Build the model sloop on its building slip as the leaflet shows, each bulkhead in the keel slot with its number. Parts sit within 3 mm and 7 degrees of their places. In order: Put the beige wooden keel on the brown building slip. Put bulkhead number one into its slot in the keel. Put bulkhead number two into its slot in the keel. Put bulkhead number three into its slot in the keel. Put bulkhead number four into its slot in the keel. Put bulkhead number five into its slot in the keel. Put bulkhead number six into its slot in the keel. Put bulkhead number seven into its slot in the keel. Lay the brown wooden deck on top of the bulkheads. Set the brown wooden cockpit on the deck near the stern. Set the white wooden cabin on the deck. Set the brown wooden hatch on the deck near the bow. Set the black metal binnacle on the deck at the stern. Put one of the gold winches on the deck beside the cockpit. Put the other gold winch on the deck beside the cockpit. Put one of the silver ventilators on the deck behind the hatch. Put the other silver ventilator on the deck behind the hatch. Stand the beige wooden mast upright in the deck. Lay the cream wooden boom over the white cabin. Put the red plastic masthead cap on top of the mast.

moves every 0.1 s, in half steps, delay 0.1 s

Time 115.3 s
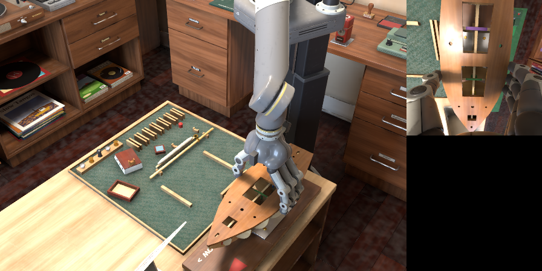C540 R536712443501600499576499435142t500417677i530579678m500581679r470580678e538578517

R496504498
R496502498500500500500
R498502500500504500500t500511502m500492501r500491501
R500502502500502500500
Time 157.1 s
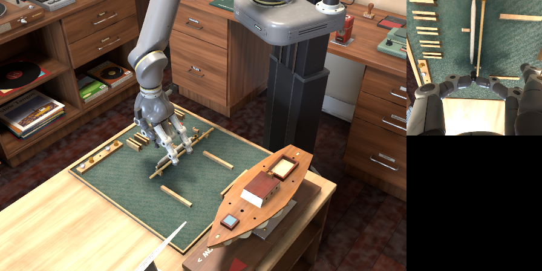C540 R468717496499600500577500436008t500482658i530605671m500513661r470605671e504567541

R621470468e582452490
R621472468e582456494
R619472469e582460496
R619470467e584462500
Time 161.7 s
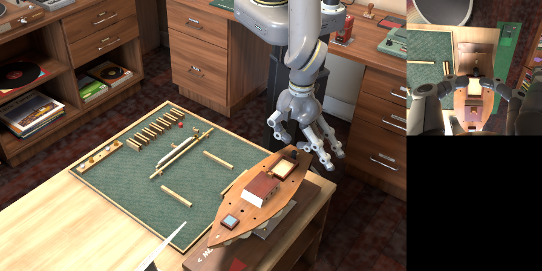C540 R556702476501600499577498436019t500478658i530624658m500520660r470624658e552555535

R406504571e463470537
R400504575i500501499r500501499e455470539
R398506575i500505496r500504496
R396510571i500505496r500504496
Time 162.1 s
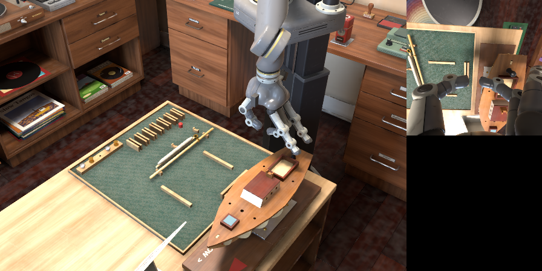C540 R535702492501600498577498436019t500478658i530623659m500520660r470622659e540550543

R392512567i500502498
R388516563502500502500
R388520557i500501499r500504496
R386524551
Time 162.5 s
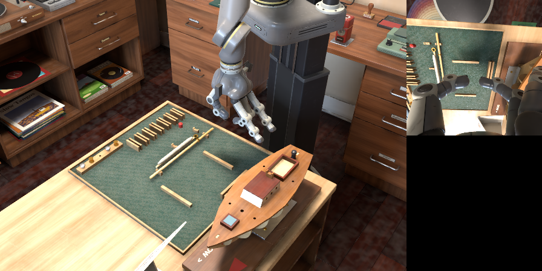C540 R511705507501600499577499436019t500478658i530623659m500520660r470622660e526549548

R383526545
R381530541
R383534535
R381536529
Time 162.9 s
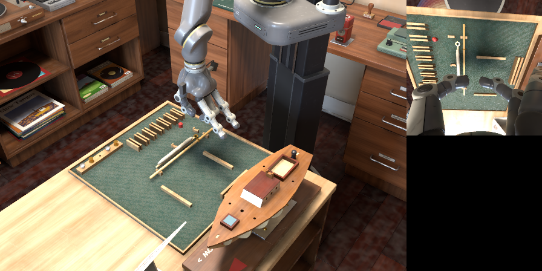C540 R486711516501600499577499436019t500478658i530624658m500520660r470622660e509555552

R379538522
R379542518e442540506
R380546514e446546504
R382548511e442550510
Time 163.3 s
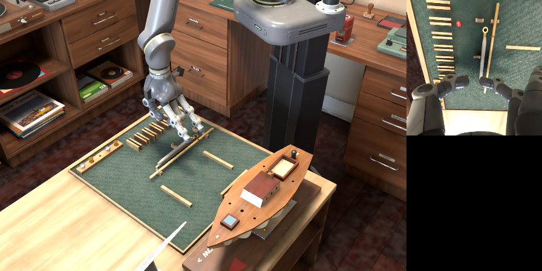C540 R460720521501600499577499436019t500478658i530624658m500520660r470622660e493566554

R382546509e442552514
R380546508500502502500e446556514
R380548508e448562514
R394544507500500502500e456556515
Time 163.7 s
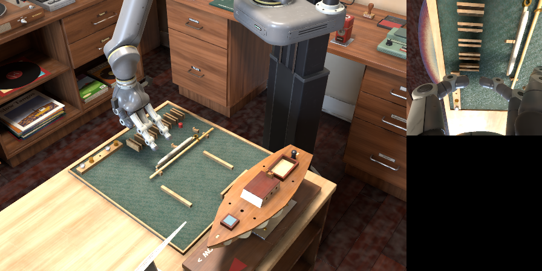C540 R434730523501600500577499436019t500478658i530624658m500520660r470622660e478582557

R420534506
R450522503
R478514499
R494510496
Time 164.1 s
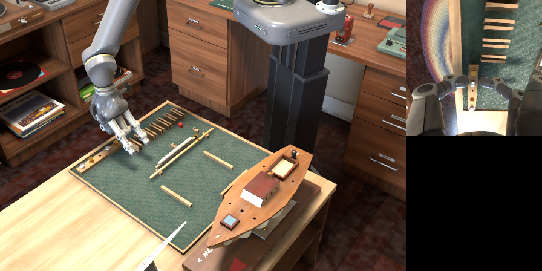C540 R422735525501600500577499436019t500478658i530624658m500520660r470622660e473591558

hold
R498504498
hold
hold
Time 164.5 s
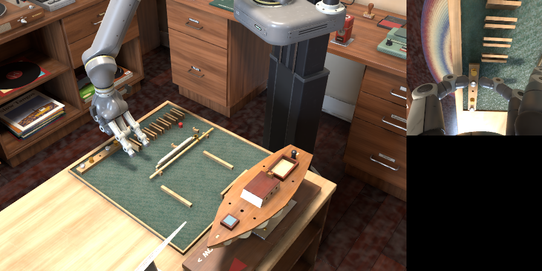C540 R423735524500600500577500436019t500478658i530624658m500520660r470622660e473591558

hold
R498522498
R500540500
R498536500
R498522498
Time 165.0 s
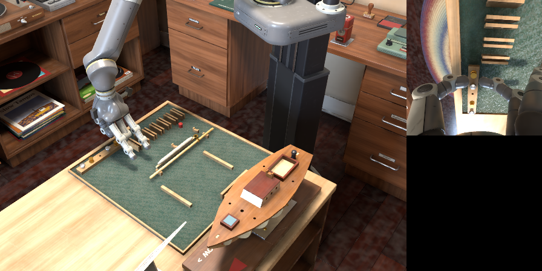C540 R423740525500600500577500436019t500478658i530624658m500520660r470622660e471595557

R498510498
hold
hold
hold
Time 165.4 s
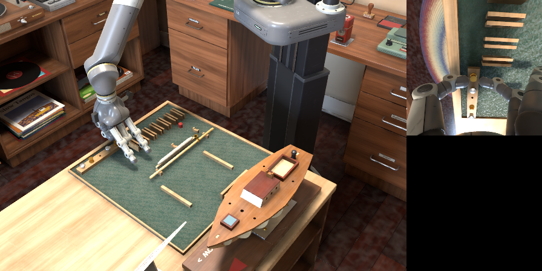C540 R423742524500600500577500436019t500478658i530624658m500520660r470622660e471596557

R498506500t500505499i500501499m500496500r500503497
Rm500495500
Rt500505500
Rm500495500
Rt500503500m500495500
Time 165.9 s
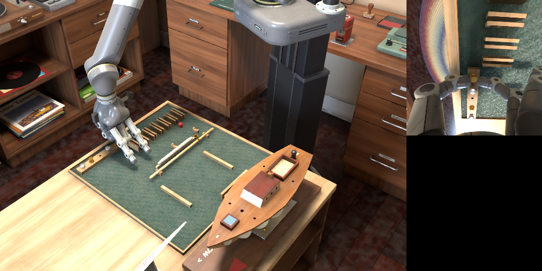C540 R423742524500600500577500436010t500482658i530623659m500515660r470621660e471596557

Rt500503500m500495500
Rt500500499m500499499
Rt500501498i500499500m500497498r500501499
Ri500496503r500498502
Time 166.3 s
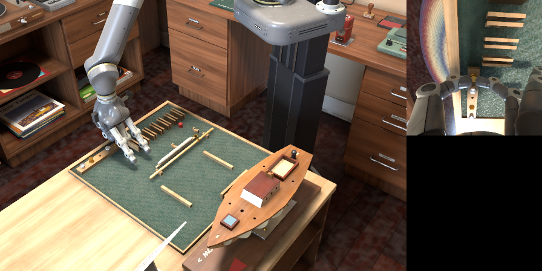C540 R423742524500600500577500436006t500484658i530623659m500512660r470621661e471596557

Rt500502499i500495504m500496499r500496503
R496502500i500497502r500496503
R496498500m500497499
R498494498i500501499r500495503
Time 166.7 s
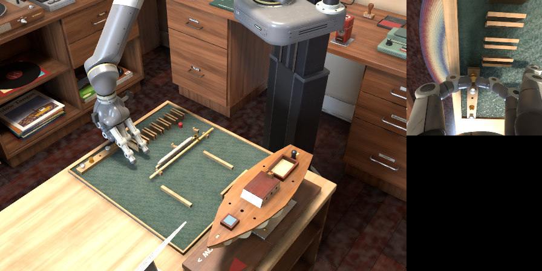C540 R423742525500600500577500436006t500483658i530612667m500512660r470616664e471596557

R502486496
R530470491500504500500r500495503
R561452484500508500500i500504497r500494504
R583436476502512500500
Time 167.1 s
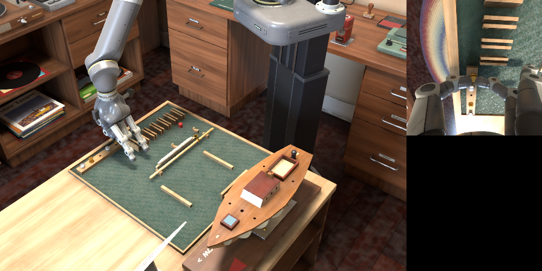C540 R428736523500600499575500434006t500483658i530610669m500512660r470610668e476587556

R593426475502516500500
R595424473502518500500
R597426473502518498500
R599430469500520498500
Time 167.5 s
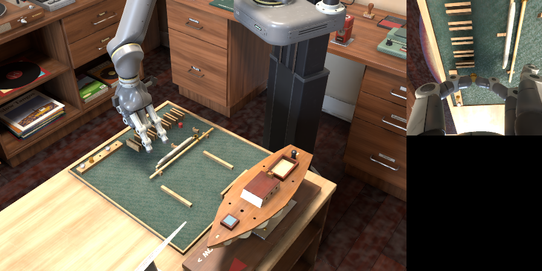C540 R448719518499600500567501426006t500483658i530610669m500512660r470606671e492568552

R599434467500520498500
R601438463502518498500
R603442457502518498500
R605448451502518496500e594452497
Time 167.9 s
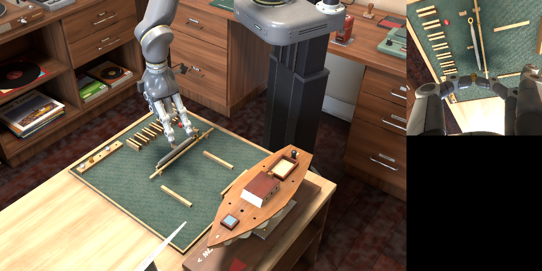C540 R468706511499600500557500418006t500483658i530610669m500512660r470606671e506557551

R606456447502518496500
R604464441500518498500
R604470437500518498500
R604480433502516498500
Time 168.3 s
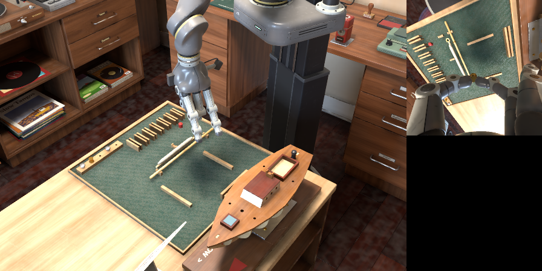C540 R494694498499600500543500410006t500483658i530610669m500512660r470606671e527549549

R604486427500516500500
R602494423500518500500
R600500421500518498500
R596508419500518498500e561518464
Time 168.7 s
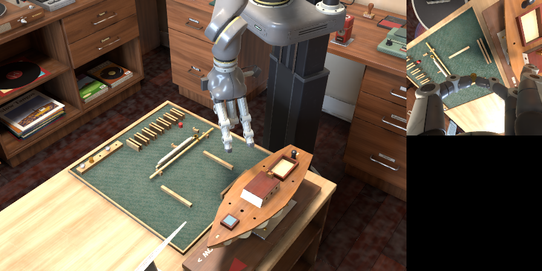C540 R518691482499600500530501405006t500483658i530610669m500512660r470606671e539551542

R594514419500518498500e563524460
R596518419500516498500
R596524419498516500500
R592536421498518500500
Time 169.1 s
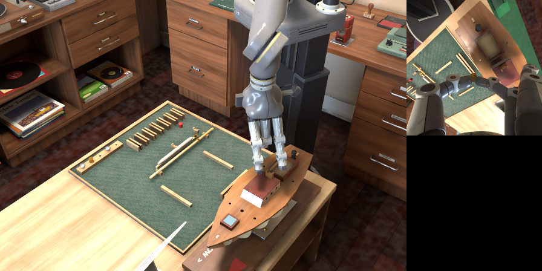C540 R539694463500600501517501401005t500483658i530610669m500512660r470606671e551559531

R586546427498518500500
R560552448498512500500
R531552471498508498500
R508536488
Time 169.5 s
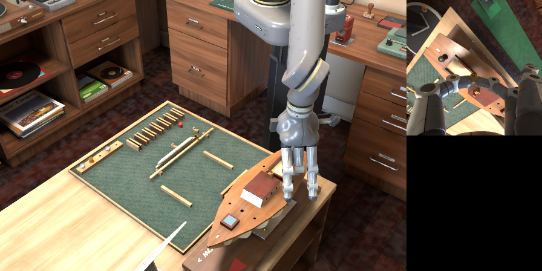C540 R556704450499600501505501400005t500483658i530610669m500512660r470606671e559571521

R500516496
R498506500
R496506502
R496504500
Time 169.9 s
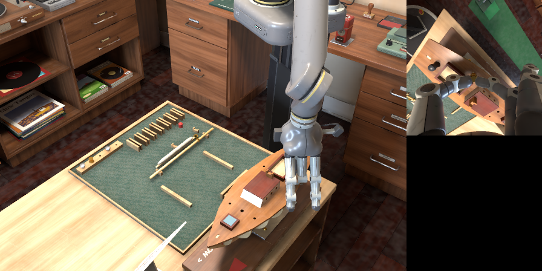C540 R557707449500600501504501400005t500483658i530610669m500512660r470606671e559572520

hold
hold
hold
hold
R496508500
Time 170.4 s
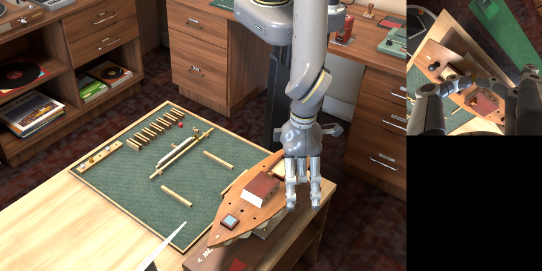C540 R556707449500600500504500400005t500483658i530610669m500512660r470606671e559572520

R498514500502500502500
R498514498
R498510498
R498508500
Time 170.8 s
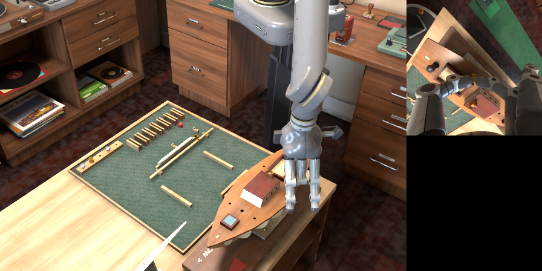C540 R556709449499600501504501400005t500483658i530610669m500512660r470606671e559573519

R498506500
R498506498
R498506500
R498506500
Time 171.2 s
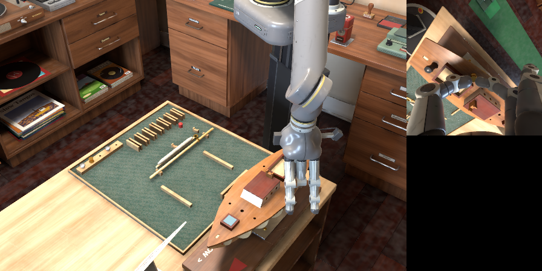C540 R556710449499600501504501400005t500483658i530610669m500512660r470606671e559574519

hold
hold
hold
hold
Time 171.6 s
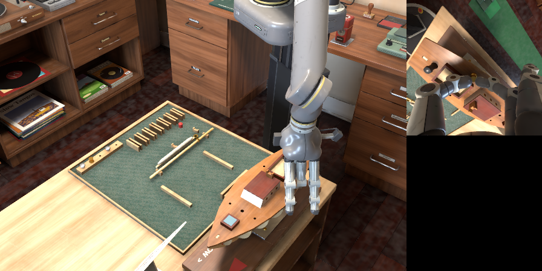C540 R556710449499600501504501400005t500483658i530610669m500512660r470606671e559574519

hold
R500502500
hold
R498502500
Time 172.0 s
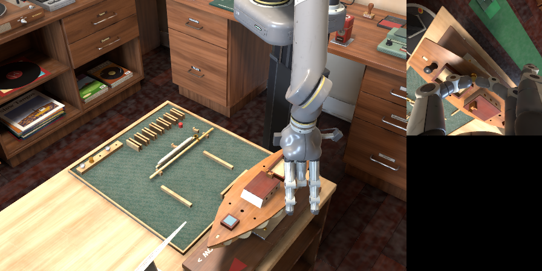C540 R556710449499600501504501400005t500483658i530610669m500512660r470606671e559574519

hold
hold
hold
R498504500t500501500i500502499m500498499
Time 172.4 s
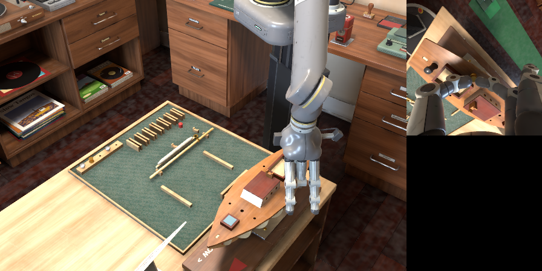C540 R556710449499600501504501400005t500483658i530610669m500512660r470606671e559574519

Rt500500499i500501500m500499500
R498504500t500498500m500502500
Rt500497500m500503500
R498502498t500495500m500505500
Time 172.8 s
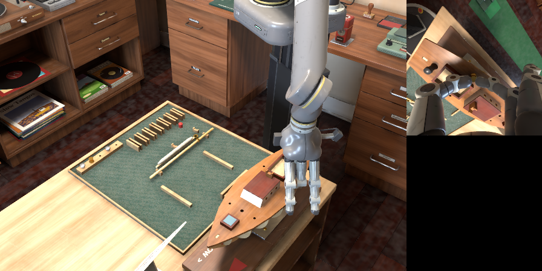C540 R556711449499600501504501400006t500483658i530611668m500512660r470606671e559574519

R498496498t500495500i500504497m500507500r500505497
R498478500t500497500i500508494r500512492
R494460502i500506495r500514490
R478442505500496500500i500506496r500512491
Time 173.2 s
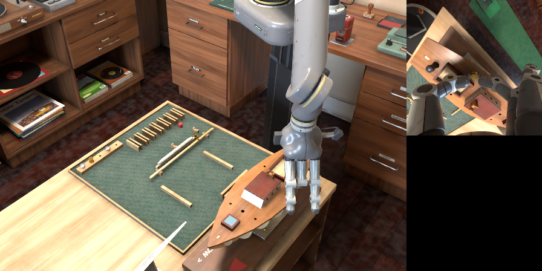C540 R556707449499600501504501400018t500478658i530614666m500519660r470614666e559571521

R456436513500492500500i500505496r500507494
R419454526500488500500r500504496
R391482537502484498500i500508493r500503498e455466529
R379504540502482498500
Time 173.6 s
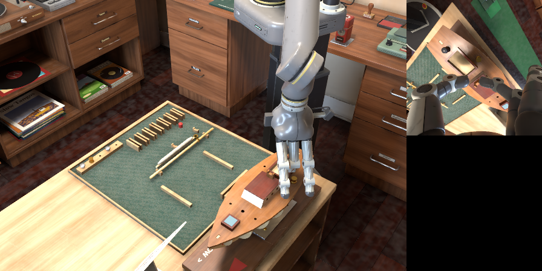C540 R544696454499600500511501401020t500477658i530619662m500520660r470623658e551563527

R379518538502482500500
R383528541500482500500
R383534541500482500500
R383536541500482500500
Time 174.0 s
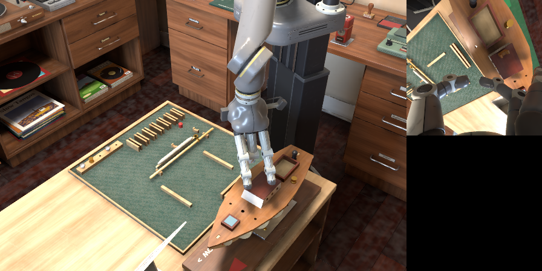C540 R518699463500600501526501403020t500477658i530624657m500520660r470624657e536563529

R383538541500482500500
R383536539500484500500
R383538539500484500500
R383538539500482500500
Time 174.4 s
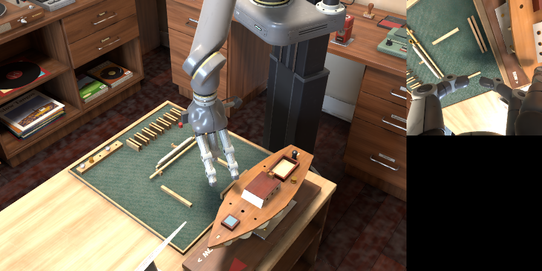C540 R493707473500600501538501408020t500477658i530624657m500520660r470624657e519567531

R383538539500482500500
R383538541498482502500
R383538541498482502500
R385538539500482500500e439528522
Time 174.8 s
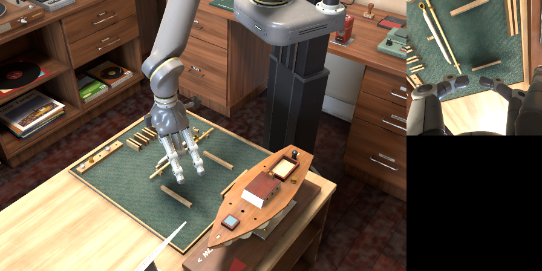C540 R468715482500600501551501414020t500477658i530624657m500520660r470624657e502575535

R383538539500484500500e441534522
R383540539498484500500
R385540541498482500500
R383538541498482502500
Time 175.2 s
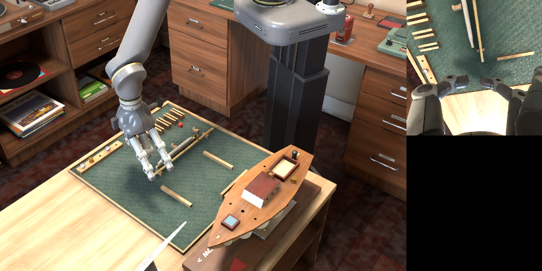C540 R442723491500600500563500422020t500477658i530624657m500520660r470624657e487587541

R383538539500482502500
R383538539500482500500
R387538537498484500500
R407532531498488502500
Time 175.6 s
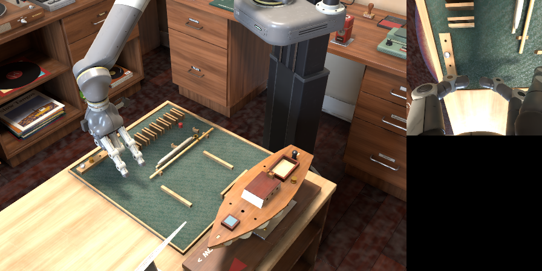C540 R418730500501600500573500432020t500477658i530624657m500520660r470624657e474603549

R433524522500492502500
R464516509500496502500
R486512500
R496510498
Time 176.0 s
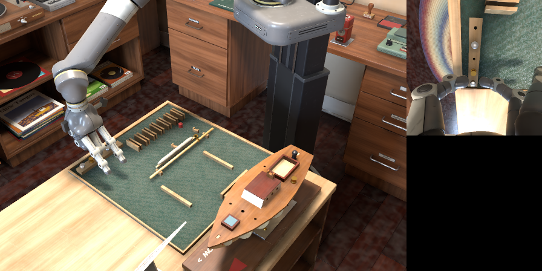C540 R406735505500600500577500436020t500477658i530624657m500520660r470624657e470611551

hold
hold
hold
hold
hold
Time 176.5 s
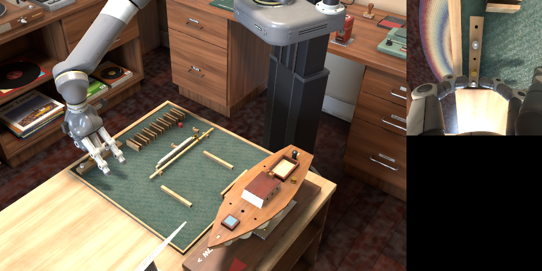C540 R406735505500600500577500436020t500477658i530624657m500520660r470624657e470611551

R496506496
hold
hold
hold
R496522498
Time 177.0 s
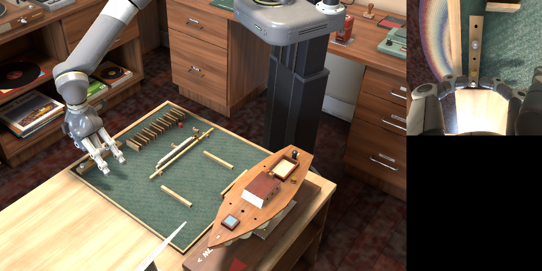C540 R406735504500600500577500436020t500477658i530624657m500520660r470624657e470612551

R496538496
R498538496
R496522498500498500500
R496510498
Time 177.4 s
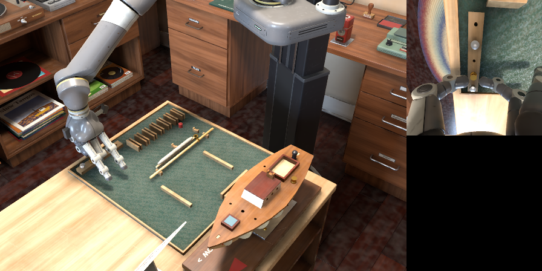C540 R406741504500600500577500436020t500477658i530624657m500520660r470624657e470617550

hold
hold
hold
Rt500504500m500496500
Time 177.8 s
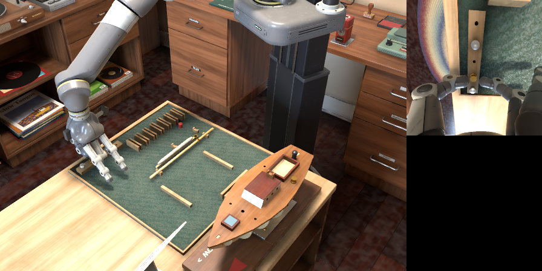C540 R406742504500600500577500436020t500477658i530624657m500520660r470624657e470617550

R496506498t500505500m500495500
Rt500505500m500495500
Rt500504500m500495500
Rt500503500m500495500
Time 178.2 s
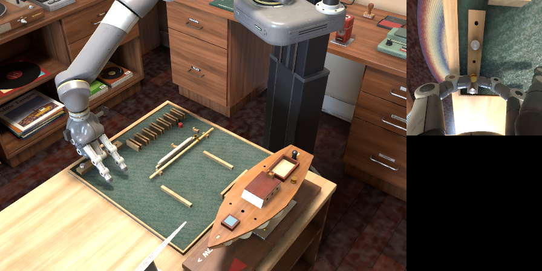C540 R406742504500600500577500436009t500482658i530624657m500515660r470624657e470617550

Rt500503500m500495500
Rt500498500m500495500
Rt500500499i500499501m500498499r500499501
Rt500502498i500494505m500497498r500493505
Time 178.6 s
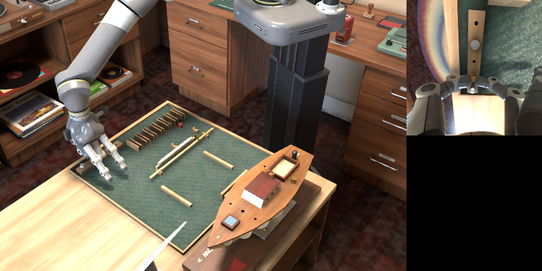C540 R406742504500600500577500436006t500482658i530624657m500511660r470624657e470617550

R496506500i500493506m500498498r500493506
R496504500t500504498i500492506m500497498r500492506
R496500498t500504499i500492506r500493505
R496494498i500492506r500492506
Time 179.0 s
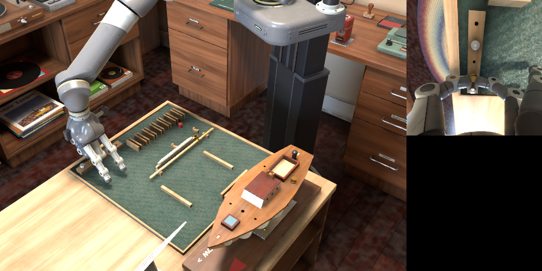C540 R406741504500600500577500436005t500483658i530615665m500512660r470615665e470617550

R502488496500502500500t500503499i500492505m500496498r500493505
R534484487500514500500r500493504
R571478476500528500500
R597472467500544498500i500498501
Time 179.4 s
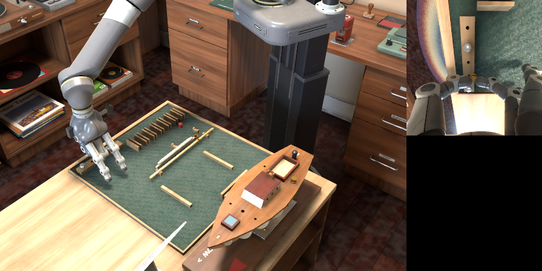C540 R414737502500600500570500428005t500483658i530607670m500512660r470606670e473607548

R609470465502554498500e567402456
R613470465502560498500
R613470465502560498500
R615470465500560498500
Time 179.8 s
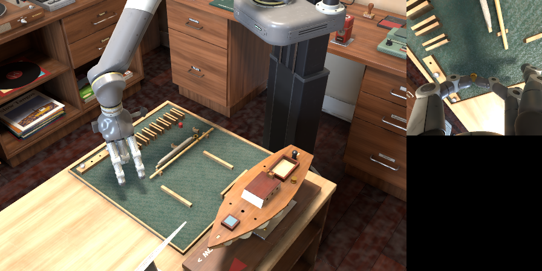C540 R439730494500600500532500405005t500483658i530606670m500512660r470605670e488590538

R615470465500560498500
R615468465502560498500
R615468463502560498500
R615470463502560498500
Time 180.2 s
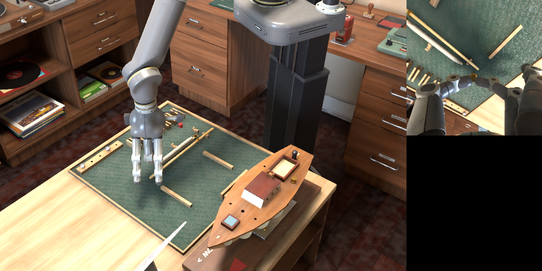C540 R465722486500600499486499401005t500483658i530606670m500512660r470605670e506578530

R615470465502558498500
R613470465502558500500
R615470463500560500500e616462485
R615470463500560498500e616466491
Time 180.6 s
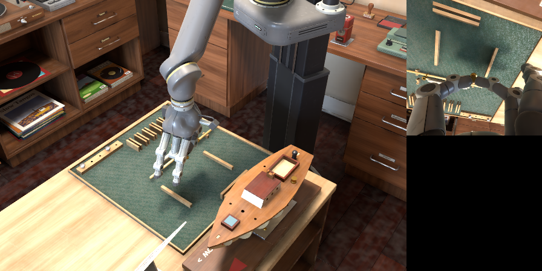C540 R491715478500600499443499418005t500483658i530606670m500512660r470605670e529570525

R615470465502560498500
R615472465502560498500
R615474465500558500500
R615476465500558500500
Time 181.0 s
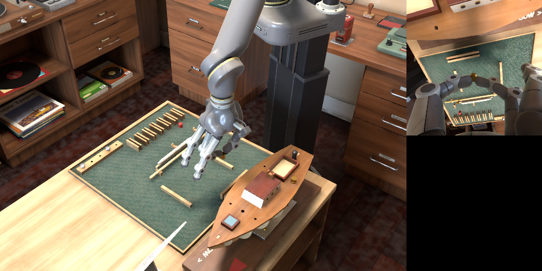C540 R516708471500600500413500451005t500483658i530606670m500512660r470605670e552566524

R613482465500556498500
R591496471502544500500
R561510482502530500500
R530512489500516498500
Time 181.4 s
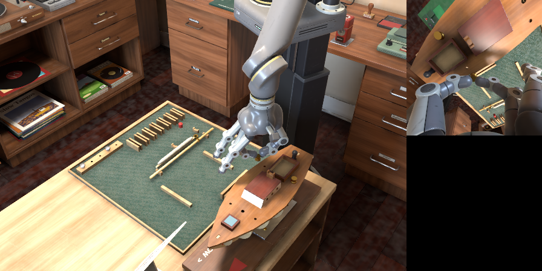C540 R537706465500600500401500484005t500483658i530606670m500512660r470605670e568568525

R506510496
hold
R496506500
hold
